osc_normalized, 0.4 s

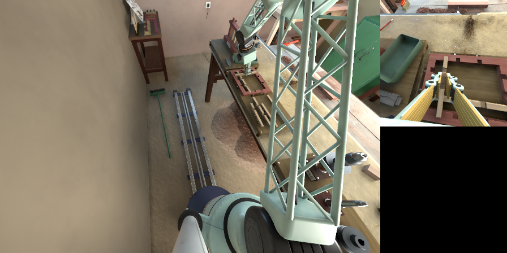R 1041 69 42, 34 -33 -88, -86 -49 -15, 14. Base. Camera 45 231 688, 49 16 -86, 31 -95 0

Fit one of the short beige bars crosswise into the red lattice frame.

[-0.001, -0.002, -0.031, -0.040, 0.078, 0.000, 1.00, 0.000, 0.000, 0.000]
